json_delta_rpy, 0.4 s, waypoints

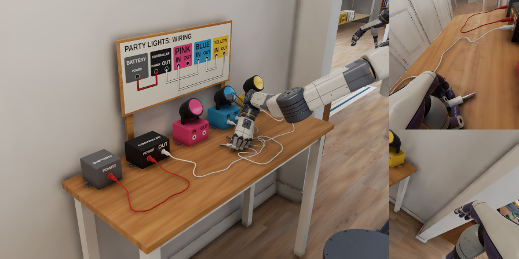R 376 -442 1110, 0 0 -100, 100 0 0, 96, tips 15 -12 123, 21 106 124, 4 106 125, -13 107 122, -28 104 102. L 558 393 796, 32 20 -92, 58 -81 3, 5, tips 18 -32 106, 18 -60 107, 7 -44 74, -10 -40 66, -22 -39 60. Base. Camera -233 1503 1519, 60 -67 -43, -74 -67 1

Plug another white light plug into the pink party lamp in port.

{"right": {"position": {"x": 0.1, "y": 0.0, "z": 0.0}}, "left": {"position": {"x": -0.1, "y": -0.8, "z": -0.2}, "grip": 0.00, "thumb": {"thumb_x": 0.8, "thumb_y": -10.2, "thumb_z": -4.5}, "index": {"index_x": 1.8, "index_y": 10.5, "index_z": -4.6}, "middle": {"middle_x": 0.0, "middle_y": 0.0, "middle_z": -3.0}, "ring": {"ring_x": 0.0, "ring_y": 0.0, "ring_z": -3.0}, "little": {"little_x": 1.0, "little_y": 0.0, "little_z": -3.0}}, "base": {"forward": -0.3, "left": 0.7, "turn_left": 0.1}}
